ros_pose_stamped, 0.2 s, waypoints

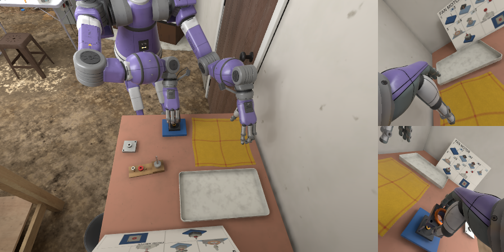R 449 5 912, 1 0 -100, 94 -33 1, 51, tips 16 13 124, 21 80 125, 4 78 125, -13 79 121. L 659 201 960, 0 0 -100, -99 17 0, 96, tips 15 12 123, 21 -106 124, 4 -106 125, -13 -107 122. Base. Camera 960 -206 1564, -52 30 -80, 43 90 6
right_pose: {position: {x: 0.4486, y: 0.0049, z: 0.9120}, orientation: {x: 0.816, y: 0.578, z: 0.004, w: 0.001}}
right_gripper: {position: 0.0508}
right_thumb: {thumb_x: 0.0158, thumb_y: 0.0131, thumb_z: 0.1244}
right_index: {index_x: 0.0211, index_y: 0.0795, index_z: 0.1253}
right_middle: {middle_x: 0.0037, middle_y: 0.0783, middle_z: 0.1249}
right_ring: {ring_x: -0.0129, ring_y: 0.0795, ring_z: 0.1213}
left_pose: {position: {x: 0.6587, y: 0.2006, z: 0.9605}, orientation: {x: -0.644, y: 0.765, z: 0.002, w: 0.001}}
left_gripper: {position: 0.0960}
left_thumb: {thumb_x: 0.0150, thumb_y: 0.0120, thumb_z: 0.1231}
left_index: {index_x: 0.0211, index_y: -0.1057, index_z: 0.1242}
left_middle: {middle_x: 0.0040, middle_y: -0.1062, middle_z: 0.1253}
left_ring: {ring_x: -0.0125, ring_y: -0.1069, ring_z: 0.1215}
base: {forward: 0.0000, left: 0.0000, turn_left: 0.000}

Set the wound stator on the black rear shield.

right_pose: {position: {x: 0.4453, y: 0.0078, z: 0.9084}, orientation: {x: 0.816, y: 0.578, z: 0.003, w: 0.000}}
right_gripper: {position: 0.0359}
right_thumb: {thumb_x: 0.0148, thumb_y: 0.0360, thumb_z: 0.1204}
right_index: {index_x: 0.0209, index_y: 0.0659, index_z: 0.1233}
right_middle: {middle_x: 0.0047, middle_y: 0.0713, middle_z: 0.1239}
right_ring: {ring_x: -0.0127, ring_y: 0.0765, ring_z: 0.1213}
left_pose: {position: {x: 0.6588, y: 0.2002, z: 0.9613}, orientation: {x: -0.644, y: 0.765, z: 0.001, w: 0.001}}
base: {forward: 0.0000, left: -0.0001, turn_left: 0.000}
